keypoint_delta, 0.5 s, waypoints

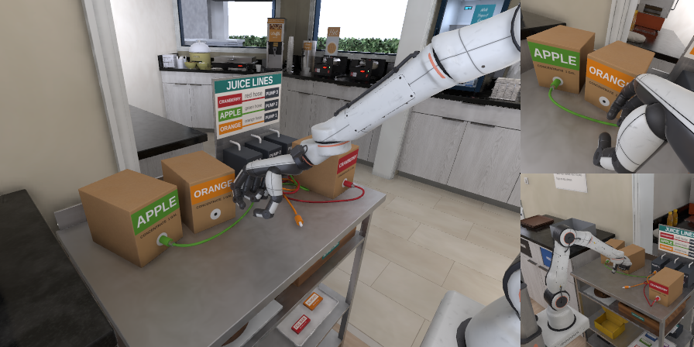R -23 433 650, -31 91 -28, -77 -7 63, 15, tips 24 41 154, 24 92 156, 9 62 105, -14 57 94, -30 55 85. Base. Camera 504, 1 44 90, 100 -2 0

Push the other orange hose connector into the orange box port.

R572512599573495479549500445t500501500i499500500m500500500r500500500l500500500 B500500500
